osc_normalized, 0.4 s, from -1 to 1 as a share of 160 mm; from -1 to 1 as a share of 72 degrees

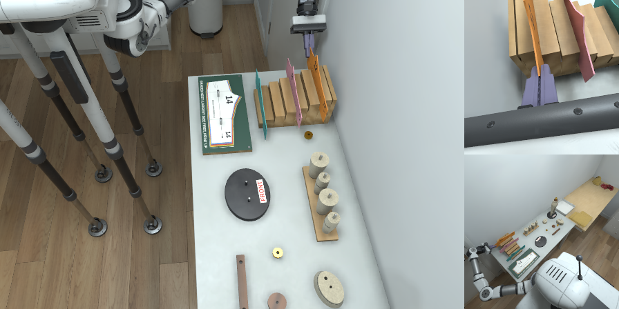R 813 27 135, 0 -81 -59, -100 0 0, 1. Base. Camera 463 -881 1010, 5 52 -85, 100 -9 1

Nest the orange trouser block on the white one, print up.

[-0.028, 0.027, 0.311, 0.001, 0.010, 0.000, 1.00, 0.000, 0.000, 0.000]
